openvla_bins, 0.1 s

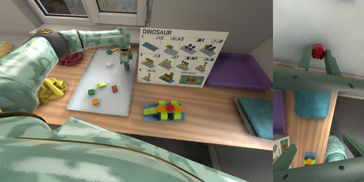R 558 10 166, 0 49 87, 24 85 -47, 110. L -68 -174 644, 1 48 88, 9 -87 48, 30. Base. Camera 507, 0 -48 -87

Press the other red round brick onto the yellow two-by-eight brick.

128 128 128 128 128 128 255 128 127 118 128 128 128 0 128 128 128
